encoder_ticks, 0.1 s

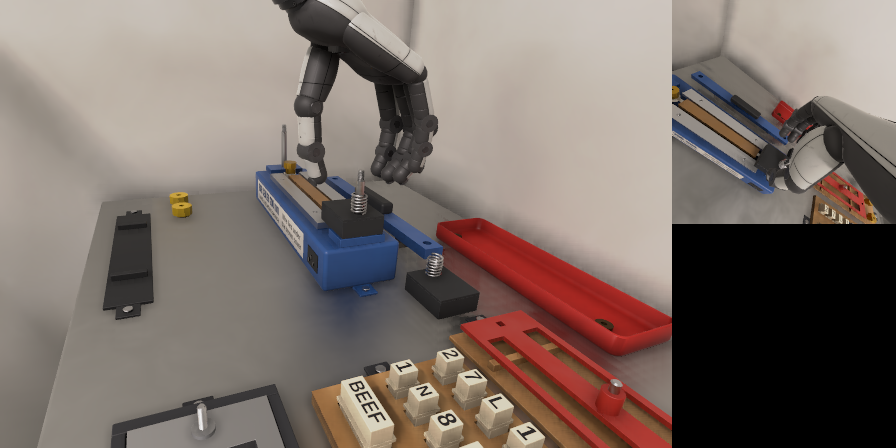R joints 9 -2 96 -20 58 -6, 631 -78 139, 0 2 -100, 96 -27 -1, 68, tips 22 22 177, 30 111 178, 5 111 178, -18 112 173, -40 114 155. Torso joints 326. Base. Camera 270 -430 266, 64 67 -38, 73 -68 5
2148,2029,3137,1823,2704,1975,68,22,22,177,30,111,178,5,111,178,-18,112,173,-40,114,155,326,0,0,2048

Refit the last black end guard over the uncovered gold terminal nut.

2179,2059,3063,1827,2759,1919,68,22,22,177,30,111,178,5,111,178,-18,112,173,-39,114,155,326,0,0,2048
